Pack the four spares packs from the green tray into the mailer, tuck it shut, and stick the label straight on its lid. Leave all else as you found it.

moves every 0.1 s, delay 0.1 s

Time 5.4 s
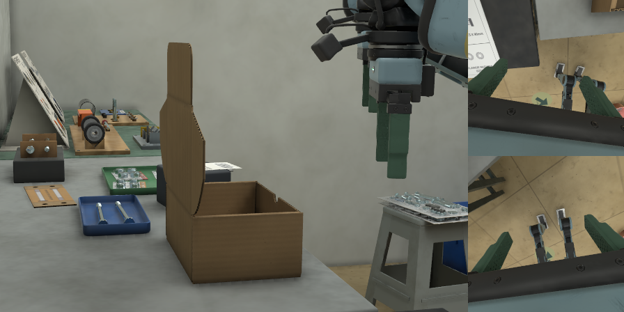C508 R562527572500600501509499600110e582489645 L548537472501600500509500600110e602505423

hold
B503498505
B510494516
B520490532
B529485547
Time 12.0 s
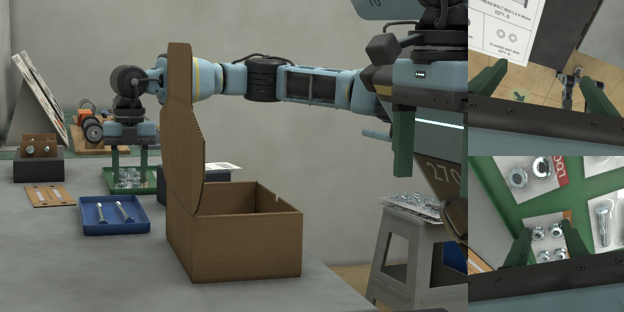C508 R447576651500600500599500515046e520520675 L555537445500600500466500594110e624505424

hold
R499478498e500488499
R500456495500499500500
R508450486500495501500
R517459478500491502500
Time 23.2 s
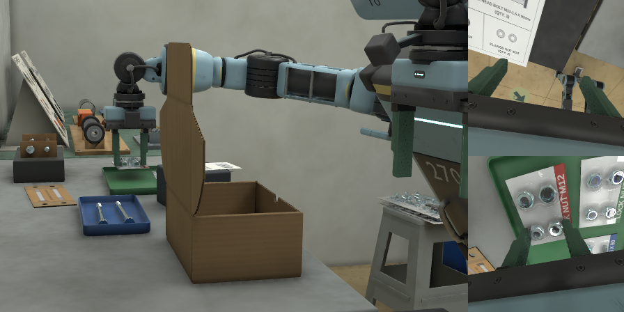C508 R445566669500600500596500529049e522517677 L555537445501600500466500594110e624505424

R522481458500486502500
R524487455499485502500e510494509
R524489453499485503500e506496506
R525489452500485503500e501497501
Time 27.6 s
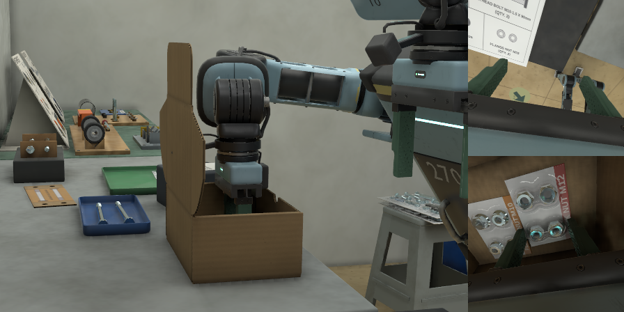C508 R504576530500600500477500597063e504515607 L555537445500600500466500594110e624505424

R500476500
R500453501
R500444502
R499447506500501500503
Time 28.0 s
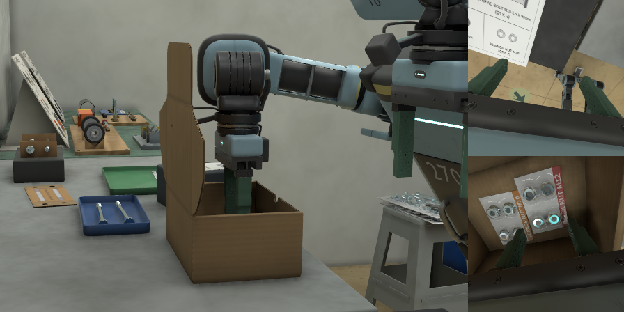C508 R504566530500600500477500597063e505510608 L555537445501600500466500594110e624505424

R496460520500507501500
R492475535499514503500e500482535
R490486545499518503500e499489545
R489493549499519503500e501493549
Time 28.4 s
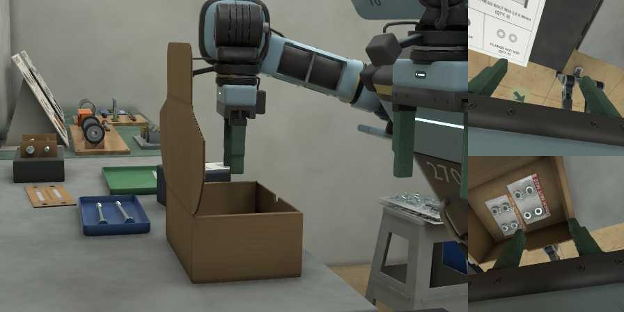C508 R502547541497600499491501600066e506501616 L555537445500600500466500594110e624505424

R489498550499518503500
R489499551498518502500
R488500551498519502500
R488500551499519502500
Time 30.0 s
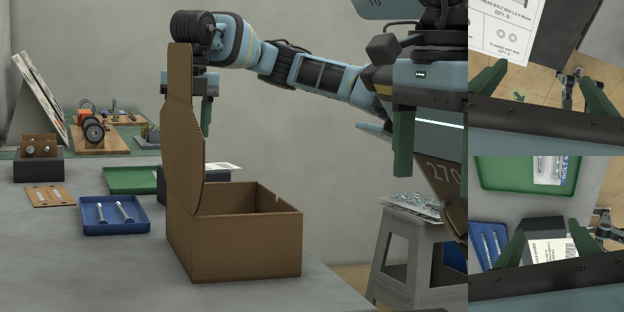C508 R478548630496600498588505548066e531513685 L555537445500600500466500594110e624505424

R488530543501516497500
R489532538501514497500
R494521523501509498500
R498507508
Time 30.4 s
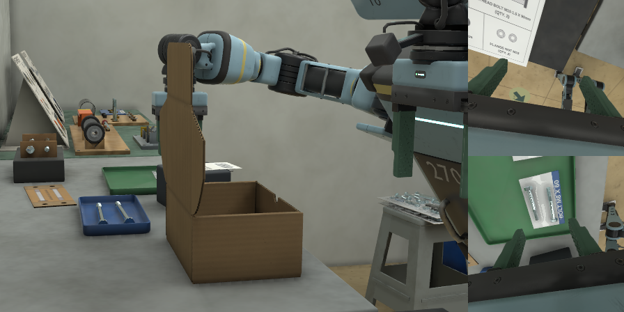C508 R474560648500600500596500527066e536518690 L555537445500600500466500594110e624505424

R500500500
hold
hold
hold
R500515499
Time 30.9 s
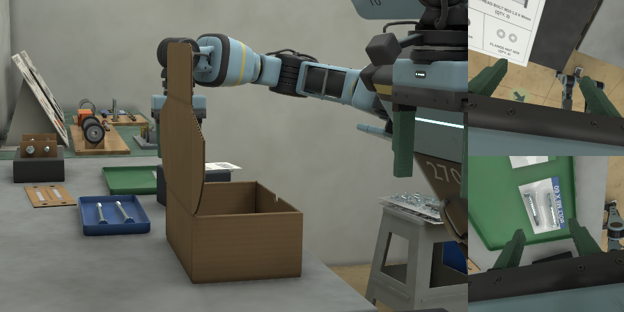C508 R473561648500600500597500526066e537518691 L555537445500600500466500594110e624505424

R499530499
R499532500
R499524500
R500515500
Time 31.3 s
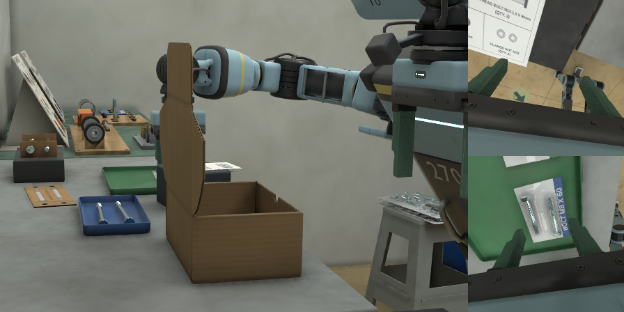C508 R473571648501600500597499526066e537521691 L555537445501600500466500594110e624505424

R500508500
R500505500
R500503500
hold
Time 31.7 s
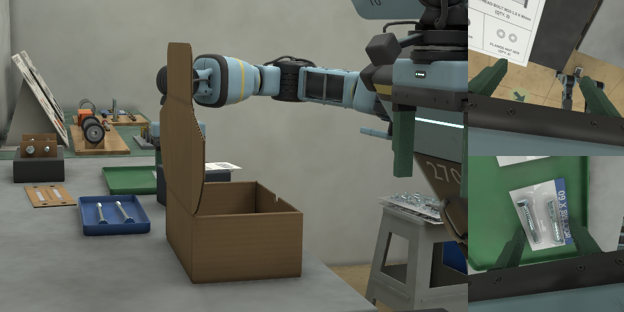C508 R473575648500600500597500526066e537522691 L555537445500600500466500594110e624505424

hold
R500500500500499500462
hold
hold
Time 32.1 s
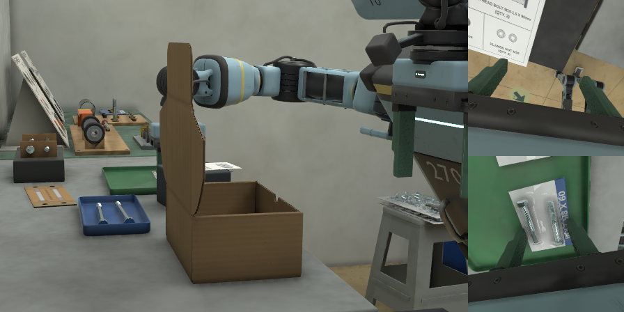C508 R473576648500600500596500527054e537522691 L555537445500600500466500594110e624505424

hold
hold
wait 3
R500477498
R501454495
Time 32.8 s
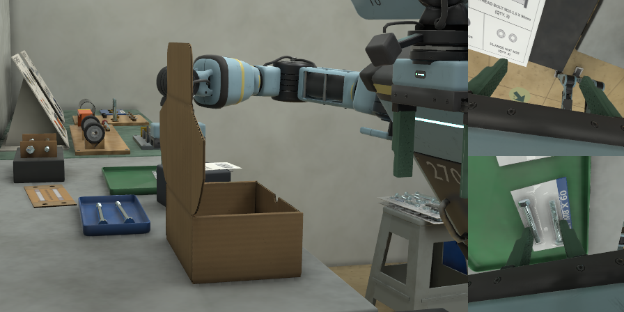C508 R473576648500600500596500527041e537522691 L555537445500600500466500594110e624505424

R505449484500495501500e495485494
R509456472499490502500e492485492
R511464462499487503500e489485489
R512472456500486503500
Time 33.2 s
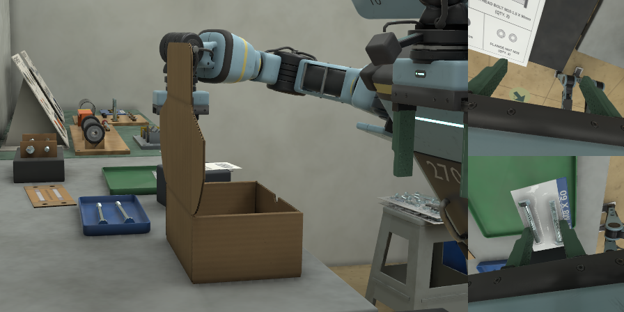C508 R475556641498600500594502534041e535516689 L555537445500600500466500594110e624505424

R514481451500484503500
R515489448500483503500
R515495447500483503500
R515498447500483502500e481488476
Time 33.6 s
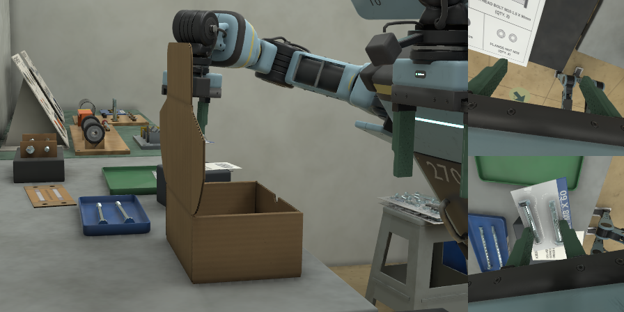C508 R481547620494600499583506555041e528511682 L555537445500600500466500594110e624505424

R515499447500483502500e481485472
R516499448501483502500
R516499447501483501500
R516500447501483501500
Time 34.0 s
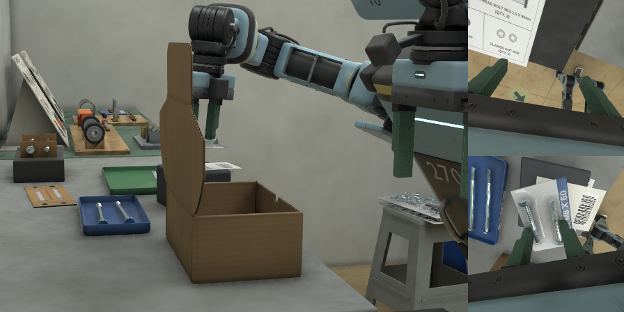C508 R487546600491600498568508573041e519505670 L555537445501600500466500594110e624505424

R515500447501482501500e482490458
R515500447501482500500e485488456
R514499447501483500500
R512500447502483500500
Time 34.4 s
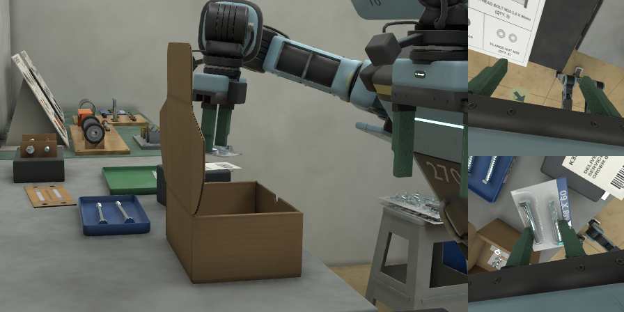C508 R495546573491600498543506590041e511501651 L555537445501600500466500594110e624505424

R511500446502483499500
R511500446501483498500
R511500447501483498500e499498448
R511500446501483498500e503498447
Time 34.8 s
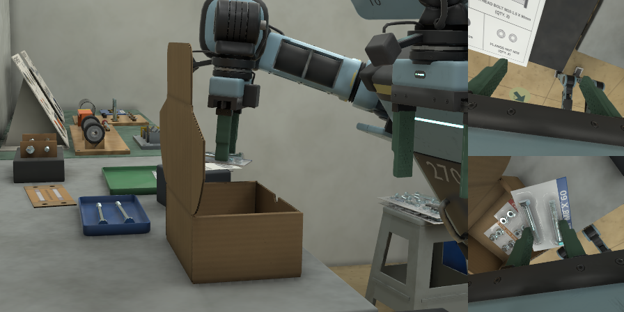C508 R500547550493600499519503598041e506500628 L555537445501600500466500594110e624505424

R512502446501483498500e506501445
R511504447501483497500e509505446
R511507447501483497500
R510508451500484497500
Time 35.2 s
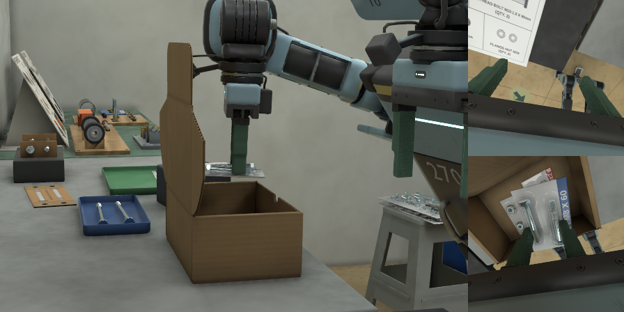C508 R504547529497600500496500600041e509500603 L555537445501600500466500594110e624505424

R506506470500490499500
hold
hold
hold
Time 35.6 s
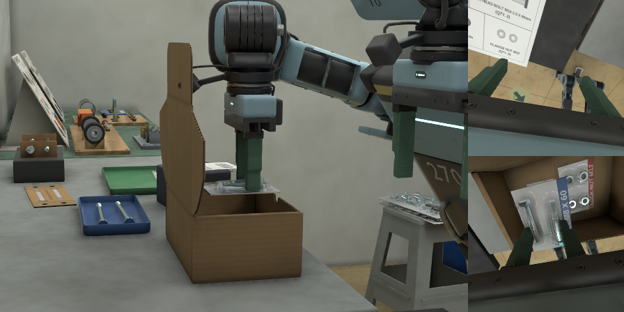C508 R507550512500600500477499597041e513503589 L555537445500600500466500594110e624505424

hold
R500500499
R500510500
R500527500
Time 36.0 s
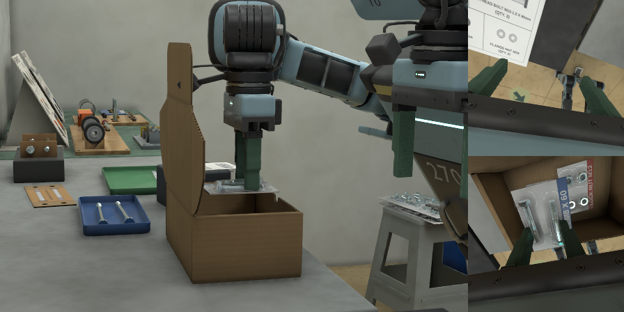C508 R507550512500600500477500597041e513503589 L555537445500600500466500594110e624505424

R500539499
R500539499
R500533500
R500524501
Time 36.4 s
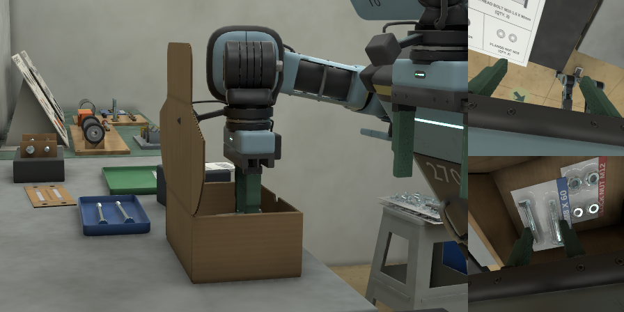C508 R507562512500600500477500597041e511510589 L555537445500600500466500594110e624505424

R500516501
R500508500
R500503500
R500502500
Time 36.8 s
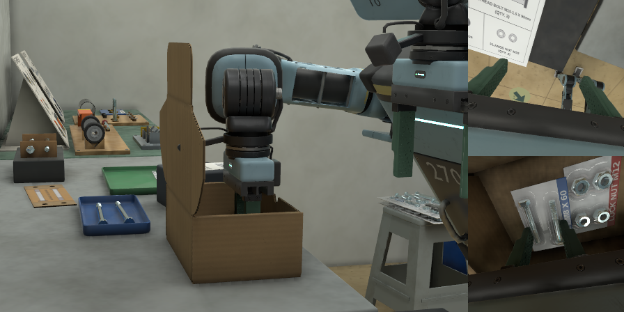C508 R507572512500600500477500597041e510515590 L555537445500600500466500594110e624505424

R500502500500500500514
hold
hold
hold
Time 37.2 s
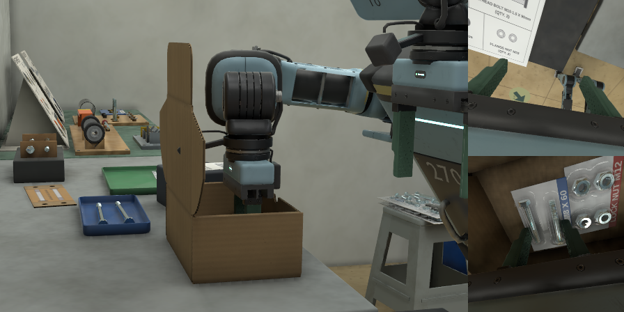C508 R507573512500600500477500597047e510515590 L555537445500600500466500594110e624505424

hold
hold
R500476500
R500454501e505474501
R499447506500501500500e504471506
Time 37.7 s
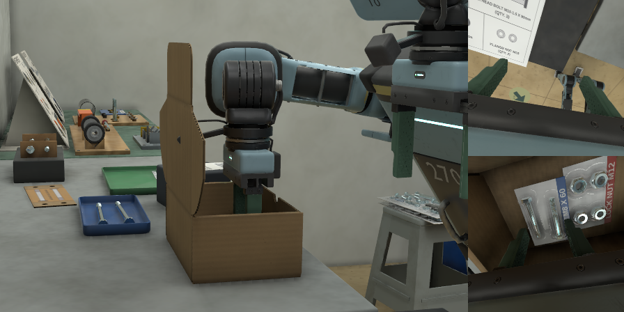C508 R507566512500600500477500597055e510513590 L555537445501600500466500594110e624506424

R497454514500503500511e501475513
R493471530500508501500
R491488544499513502500
R489497552499515503500
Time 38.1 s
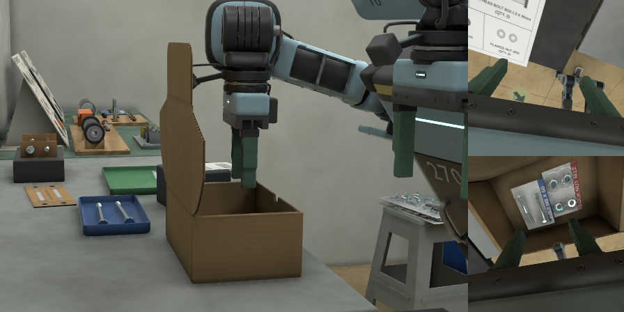C508 R505550522498600500486500599066e510502597 L555537445500600500466500594110e624505424

R489499553499515503500
R489500553499515502500e495496554
R489501553499515501500
R489500553499515501500
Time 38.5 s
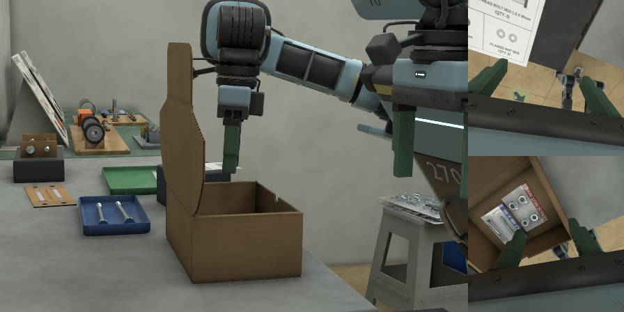C508 R501549542494600498506502600066e506500620 L555537445500600500466500594110e624505424

R489501553499515501500
R488500553499515502500
R488500553499515501500e512503550
R487500552499515500500e515503547
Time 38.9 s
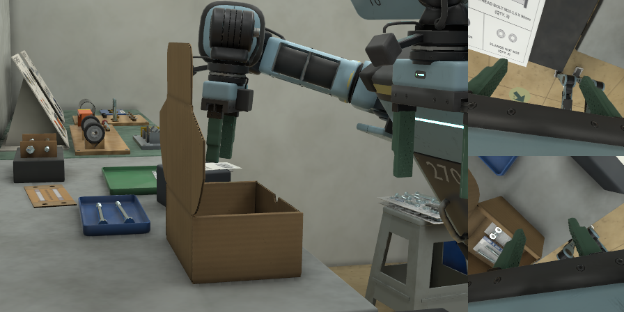C508 R496549568491600497531505595066e508502644 L555537445500600500466500594110e624505424

R486500551499515500500
R485501552499515500500
R485500552499515500500
R485500552499515500500
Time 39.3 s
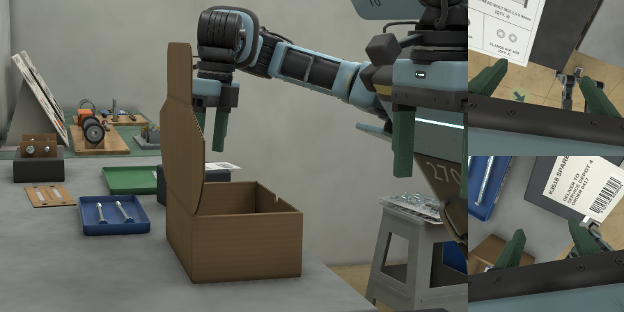C508 R490549591490599497552508585066e516505664 L555537445500600500466500594110e624505424

R485500551499514499500e523508534
R485501552500514499500
R485502551500515499500
R485506552499515498500
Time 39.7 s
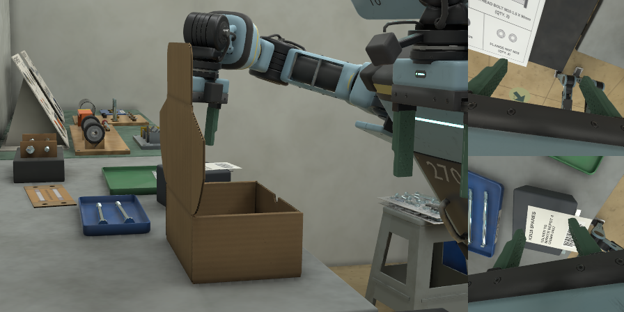C508 R483549614491600498570508571066e526510679 L555537445500600500466500594110e624505424

R486508552499515498500
R486509551500515498500
R486509550500514498500
R486510551500514498500
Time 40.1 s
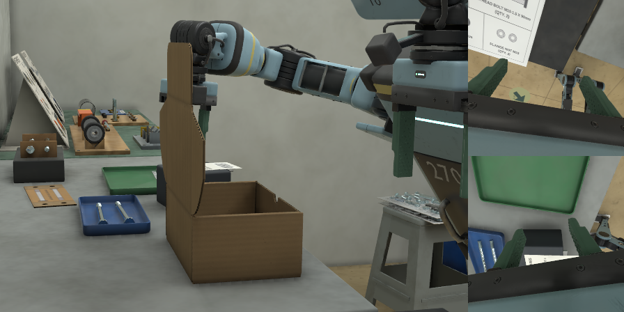C508 R477553637494600498584507554066e535516689 L555537445500600500466500594110e624505424

R486511551501515498500
R486511551501515497500
R486510551501515497500
R486510550501514498500
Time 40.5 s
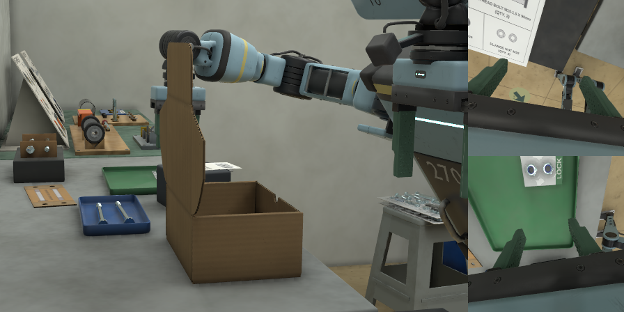C508 R471557659498600499594503533066e540520693 L555537445500600500466500594110e624505424

R487510547501513498500e502499501 Le500501500
R492506529500509499500
R497501509500503500500
hold
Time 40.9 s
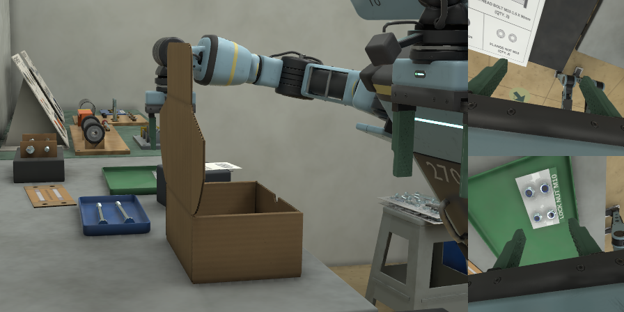C508 R467561675500600499598500518066e541520694 L555537445500600500466500594110e624506424

hold
hold
hold
R499515499500499500500
R499530499
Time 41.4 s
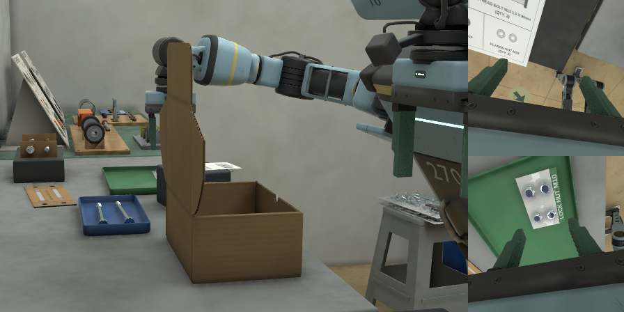C508 R467561675500600500598500518066e541520694 L555537445500600500466500594110e624505424

R499532500500499500500
R500524500
R500515500
R500508500
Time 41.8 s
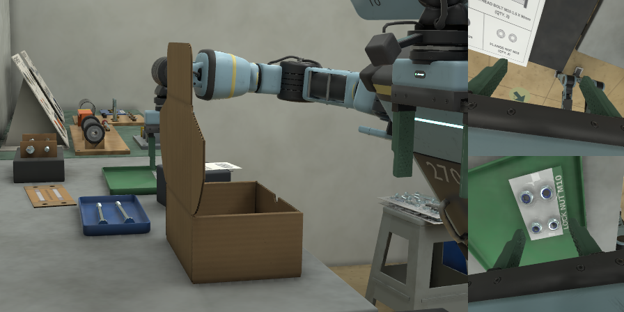C508 R466572675500600500598500520066e541522694 L555537445501600500466500594110e624505424

R500504500
R500503500
R500502500
hold
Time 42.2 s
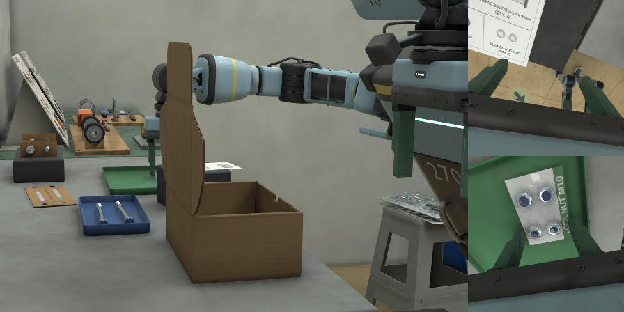C508 R466575675500600500598500520066e542523694 L555537445500600500466500594110e624505424

hold
R500500500500500500462
hold
hold
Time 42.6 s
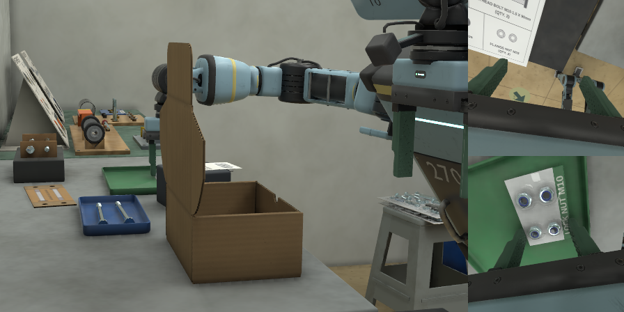C508 R466576675500600500598500520056e542523694 L555537445500600500466500594110e624505424

hold
hold
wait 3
R500477499
R501457495500499500500
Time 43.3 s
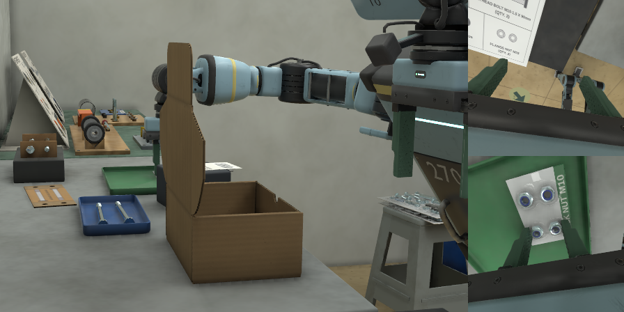C508 R466576675500600500598500520045e542523694 L555537445500600500466500594110e624505424

R505458480500494501500
R510470465500488502500
R512481456500485503500
R513487452500484503500e497493496
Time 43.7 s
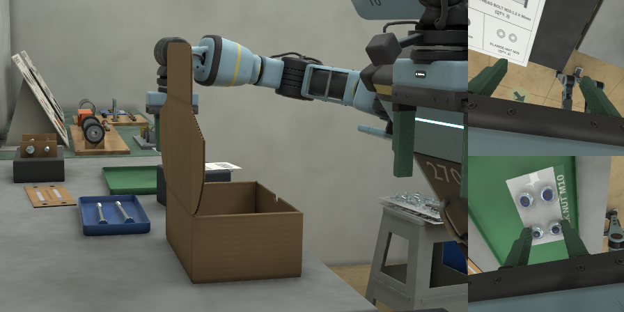C508 R468561669499600500597502526045e541520694 L555537445500600500466500594110e624505424

R514489449500484502500
R514489449500484502500
R514490449500484502500
R514490450500484503500
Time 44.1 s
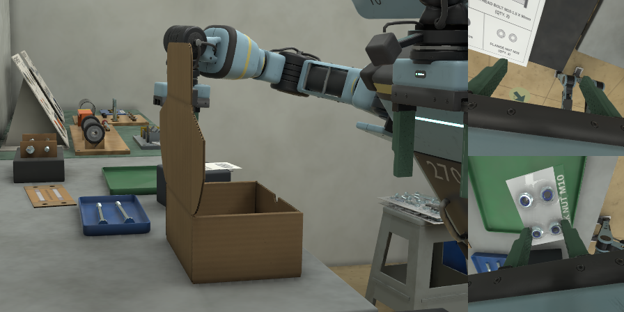C508 R474554645494600499586506551045e538517691 L555537445501600500466500594110e624505424

R514491449500484502500e484489485
R514493449500484501500e483486483
R514495449501484501500
R514497449501484501500
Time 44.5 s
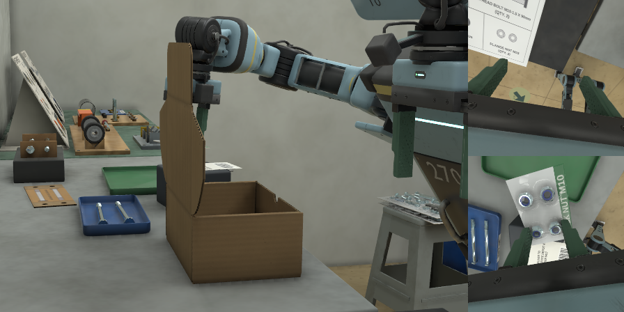C508 R481550623491600498571508570045e530513685 L555537445501600500466500594110e624506424

R515499449501484501500
R515500449501484501500e479489471
R515499449501484500500e479487466
R515499449501483500500e479488461
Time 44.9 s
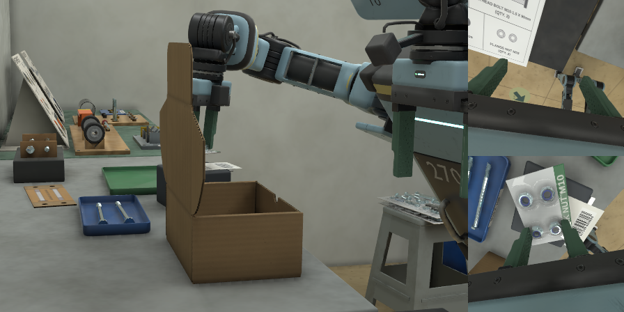C508 R487550600490599498551507586045e520508672 L555537445501600500466500594110e624505424

R515500449501484499500e480491459
R515500448501484499500e482491457
R514500449501484499500e484493454
R513500449502484498500e487493453
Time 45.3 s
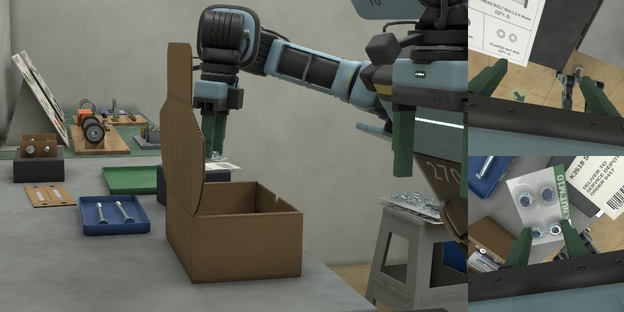C508 R493550580491600498532505595045e511503654 L555537445501600500466500594110e624505424

R512500448502483498500
R512499448501483498500
R512499448500484498500
R511500448500484497500
